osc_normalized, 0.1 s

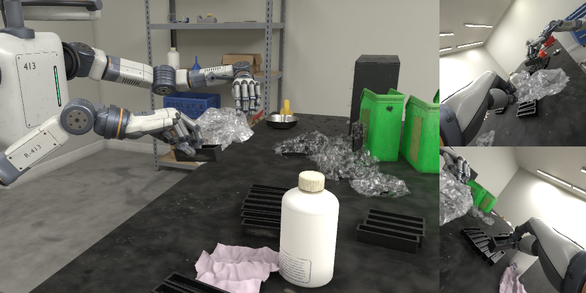R 540 -64 185, 50 37 -79, 62 48 62, 0, tips 4 52 122, 22 54 124, 8 65 127, -10 43 56, -22 42 51. L 534 278 195, 23 -56 -79, -30 74 -61, 0, tips 15 -48 124, 22 -58 128, 4 -44 123, -12 -47 122, -28 -49 110. Camera 890 -741 425, -37 88 -29, 92 38 -1

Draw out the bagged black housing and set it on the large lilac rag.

[0.078, -0.107, -0.039, 0.004, 0.008, -0.114, 1.00, 0.000, 0.000, 0.000, 0.000, 0.000, 0.000, 0.000, 0.000, 0.000, 0.000, 0.000, 0.000, 0.000, 0.000, 0.000, 0.000, 0.000, 0.000, 0.000, 0.000, 0.000, 1.00, 0.000, 0.000, 0.000, 0.000, 0.000, 0.000, 0.000, 0.000, 0.000, 0.000, 0.000, 0.000, 0.000, 0.000, 0.000]
